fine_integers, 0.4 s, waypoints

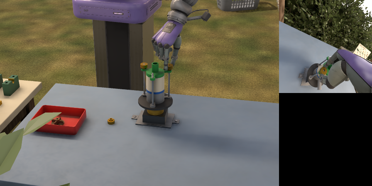R 535 443 1002, -1 0 -100, 94 -34 -1, 5, tips 14 29 122, 15 66 123, 7 31 72, -8 28 66, -17 30 57. Base. Camera 1735 777 1561, -83 -30 -47, -33 94 -2
53502,44286,100226,-25666,-17970,117,493,1434,2877,12180,1520,6616,12263,680,3126,7248,-797,2829,6646,-1682,3037,5718,0,0,0

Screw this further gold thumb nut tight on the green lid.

53530,44244,100251,-14944,-27545,99,1259,1442,2394,12183,1527,7156,12265,681,3275,7751,-797,2878,7104,-1678,3080,6172,13,-11,1
